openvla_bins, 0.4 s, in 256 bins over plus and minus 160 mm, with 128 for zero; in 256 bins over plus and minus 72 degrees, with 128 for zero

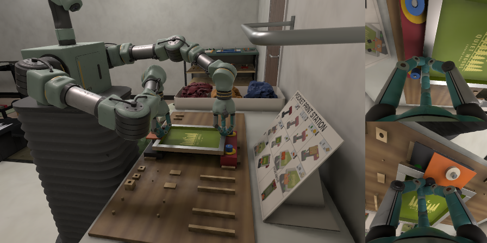R -94 51 960, 6 92 39, 34 -39 86, 6, tips 0 -10 144, -9 6 134, -10 -8 140. L 170 45 959, 5 92 39, -91 20 -35, 0, tips 0 4 146, 5 -5 146, -5 -5 146. Base. Camera 521, -6 -92 -39

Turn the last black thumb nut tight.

128 128 128 127 112 121 45 128 105 137 148 144 138 102 138 140 128 128 128 128 128 128 42 128 128 128 128 128 128 128 128 128 128 128 128
